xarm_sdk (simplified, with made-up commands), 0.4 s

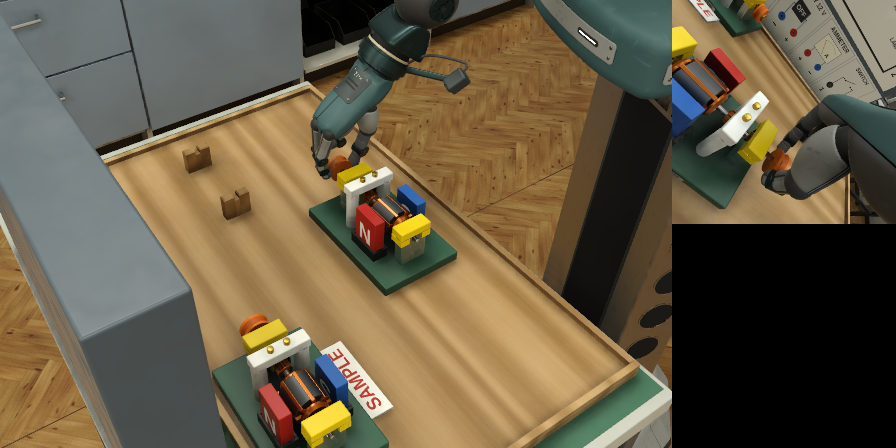R 451 73 71, 5 -13 -99, 94 34 0, 15, tips 15 26 124, 15 67 125, 7 44 65. Base. Camera 630 792 665, -17 -71 -69, -97 24 -1
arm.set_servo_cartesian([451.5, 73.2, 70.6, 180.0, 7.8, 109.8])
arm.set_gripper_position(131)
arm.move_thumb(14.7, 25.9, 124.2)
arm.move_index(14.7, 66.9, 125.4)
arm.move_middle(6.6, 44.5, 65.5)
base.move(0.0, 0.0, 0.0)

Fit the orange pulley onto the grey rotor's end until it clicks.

arm.set_servo_cartesian([449.9, 77.3, 70.6, 179.7, 7.6, 109.7])
arm.set_gripper_position(1)
arm.move_thumb(15.3, 31.2, 123.2)
arm.move_index(15.4, 61.2, 124.1)
arm.move_middle(6.6, 44.4, 65.0)
